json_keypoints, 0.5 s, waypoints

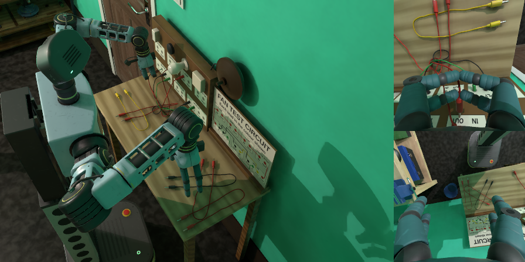R 315 -354 436, 0 0 -100, 0 100 0, 112, tips 19 -66 131, 19 66 131, -19 66 131, -19 -66 131. L 400 376 156, 7 -8 -99, -1 100 -8, 0, tips 19 6 109, 19 -6 109, -19 -9 109, -19 8 108. Base. Camera 103 -936 1382, 24 59 -77, 93 -36 2
{"right": {"points": [315.2, -354.3, 556.4, 315.0, -420.0, 436.3, 315.0, -288.3, 436.5], "thumb": [18.6, -65.9, 131.2], "index": [18.6, 65.7, 131.2], "middle": [-18.6, 65.7, 131.2], "ring": [-18.6, -65.7, 131.2]}, "left": {"points": [391.9, 385.6, 275.7, 400.4, 385.6, 155.6, 400.5, 365.7, 157.3], "thumb": [18.6, 6.0, 108.6], "index": [18.6, -6.2, 108.6], "middle": [-18.6, -8.7, 108.9], "ring": [-18.6, 8.3, 108.4]}, "base": [0.0, 0.0, 0.000]}

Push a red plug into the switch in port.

{"right": {"points": [315.3, -354.4, 556.3, 315.0, -420.1, 436.2, 315.1, -288.4, 436.4]}, "left": {"points": [428.6, 407.3, 282.6, 438.6, 409.1, 162.6, 442.3, 389.5, 164.3], "thumb": [18.6, 4.4, 107.2], "index": [18.6, -2.5, 106.4], "middle": [-18.6, -4.1, 106.0], "ring": [-18.6, 4.3, 106.0]}}
